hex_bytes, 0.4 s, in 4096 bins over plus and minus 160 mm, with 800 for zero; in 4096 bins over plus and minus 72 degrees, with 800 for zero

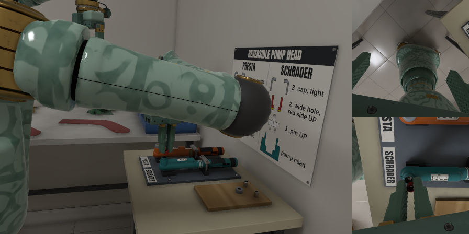R -13 244 648, 0 100 0, 88 0 48, 11. L -279 11 846, 0 100 0, 76 0 -66, 110. Base. Camera 330, 1 24 97, 100 -6 0

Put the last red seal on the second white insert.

8297E081A800800800FFF800800800800800800000800800800
